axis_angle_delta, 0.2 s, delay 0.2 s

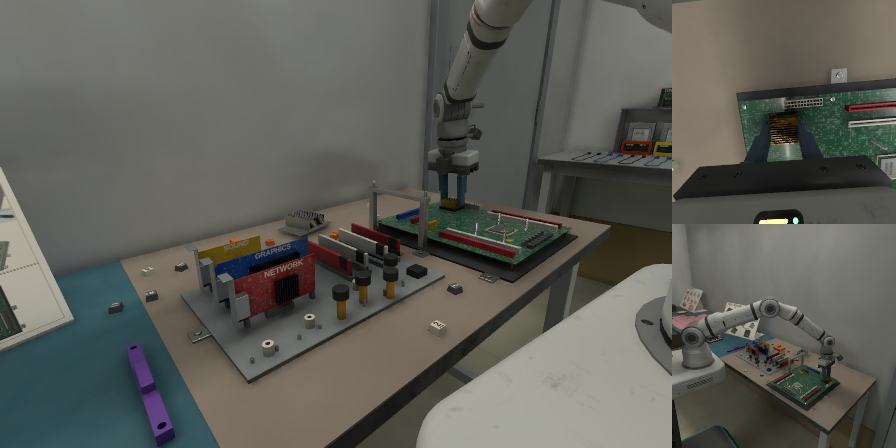R 640 -421 45, 2 -13 -99, -99 -12 0, 37. Base. Camera 83 274 268, 81 -50 -32, -54 -84 -3

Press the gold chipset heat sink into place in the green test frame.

position: 0.1 0.0 -0.6; gripper: 0.0
base: 0.0 0.0 0.0
